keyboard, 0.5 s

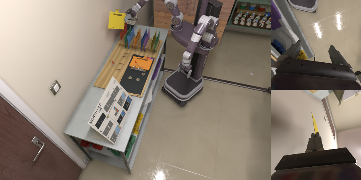R -176 1139 1662, -61 12 -78, 75 -23 -62, 3. L 350 1368 1143, 0 100 0, 65 0 -76, 94. Base. Camera 1482, -5 81 58, 100 6 0

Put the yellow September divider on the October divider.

R> d36 r14 s101 k16 e12 l8 x3 L> s1
